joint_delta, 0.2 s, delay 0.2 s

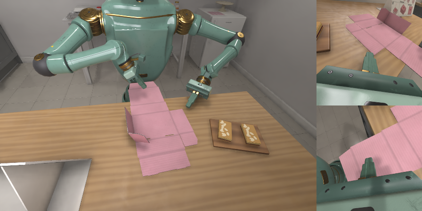R joints 79 38 -76 137 -137 84 -8, 367 -18 49, 10 53 -84, 98 -18 1, 0. L joints 70 71 -85 125 -154 17 35, 508 173 22, 60 -66 -45, -73 -68 1, 0. Torso joints 231. Base. Camera 996 -90 491, -72 17 -67, 19 98 5

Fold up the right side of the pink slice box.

R488493485522469506525500 L500499499498501497500501 B500500500
